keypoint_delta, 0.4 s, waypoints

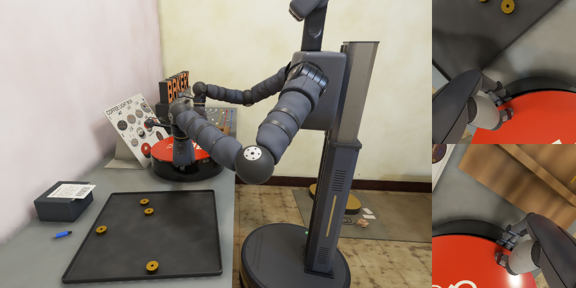R -109 405 1158, -13 60 -79, 11 80 59, 5, tips 15 36 124, 24 57 126, 6 55 125, -10 43 56, -22 42 51. L -130 406 848, -2 62 78, -2 -78 62, 2, tips 16 -37 124, 24 -55 126, 7 -53 125, -10 -43 56, -22 -42 51. Base. Camera 504, 0 37 93, 100 0 0

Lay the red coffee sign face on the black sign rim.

R501499504498495496499506504t499498500i499504500m500505501r500500500l501499501 L501500501498505496497498501t501487496i498508497m499506497r500500500l500500500
